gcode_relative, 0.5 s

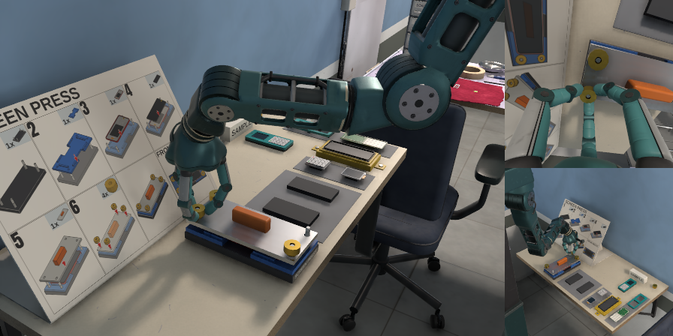R 489 116 902, -1 1 -100, -91 40 1, 20, tips 0 -19 152, 15 9 151, -16 9 151. Base. Camera 118 741 1392, 35 -80 -49, -91 -41 3

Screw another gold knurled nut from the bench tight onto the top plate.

G91 G1 X0.3 Y-0.1 Z0.3 A-0.1 B0.1 C-63.0 S4.8
M100 (thumb) 0.0 3.5 -3.0
M100 (index) -5.0 -2.6 -5.5
M100 (middle) 4.8 -3.0 -5.5
